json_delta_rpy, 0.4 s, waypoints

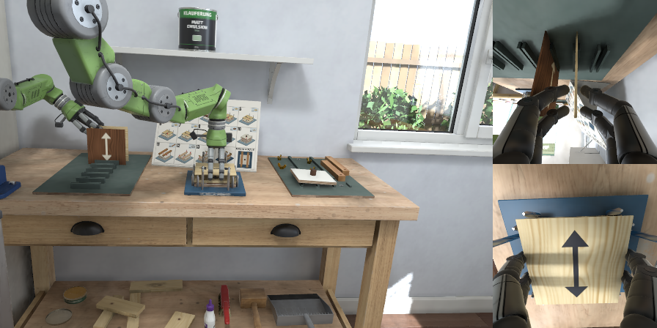R 618 -317 932, 1 -1 -100, 92 38 0, 126, tips 18 -75 145, 18 79 143, -18 79 143, -18 -76 145. L 656 194 1008, 30 -71 -64, 92 39 0, 15, tips 19 15 146, 18 -16 146, -18 -16 146, -18 17 146. Base. Camera -593 -786 1323, 92 27 -27, 30 -95 6

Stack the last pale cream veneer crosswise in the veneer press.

{"right": {"position": {"x": -0.4, "y": -0.4, "z": -10.9}, "rotation": {"roll": 0.0, "pitch": -0.1, "yaw": 0.0}, "grip": 0.97, "thumb": {"thumb_x": 0.0, "thumb_y": 6.6, "thumb_z": 2.3}, "index": {"index_x": 0.0, "index_y": -8.0, "index_z": 3.3}, "middle": {"middle_x": 0.0, "middle_y": -8.8, "middle_z": 3.4}, "ring": {"ring_x": 0.0, "ring_y": 7.9, "ring_z": 2.7}}, "left": {"position": {"x": -1.3, "y": 0.0, "z": 1.1}, "rotation": {"roll": 0.0, "pitch": -0.1, "yaw": -0.3}, "grip": 0.02, "thumb": {"thumb_x": 0.0, "thumb_y": -6.3, "thumb_z": 0.0}, "index": {"index_x": 0.0, "index_y": 7.4, "index_z": 0.0}, "middle": {"middle_x": 0.0, "middle_y": 5.1, "middle_z": 0.0}, "ring": {"ring_x": 0.0, "ring_y": -6.1, "ring_z": 0.0}}, "base": {"forward": 0.1, "left": 0.1, "turn_left": 0.0}}
